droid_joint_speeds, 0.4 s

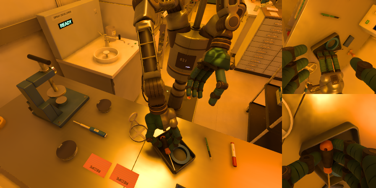R joints 3 74 20 61 -31 44 -100, 878 59 49, 9 30 -95, -56 80 21, 28, tips 0 -34 231, 37 18 234, 0 22 234, -37 19 235. L joints -62 49 -68 134 127 21 100, 678 165 268, 58 2 -81, 68 54 50, 110, tips 0 71 232, 37 -67 235, 0 -67 234, -37 -67 235. Torso joints 252. Camera 1271 74 782, -65 -28 -71, -41 91 2

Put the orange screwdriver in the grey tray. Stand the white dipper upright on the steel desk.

[0.00, 0.00, 0.00, 0.00, 0.00, 0.00, 0.00, 0.82, 0.000, -0.009, 0.000, 0.000, 0.014, 0.001, 0.000, 0.012, 0.001, 0.000, 0.012, 0.001, 0.00, 0.00, 0.00, 0.00, 0.00, 0.00, 0.00, 0.45, 0.000, 0.000, 0.000, 0.000, 0.000, 0.000, 0.000, 0.000, 0.000, 0.000, 0.000, 0.000, 0.000]
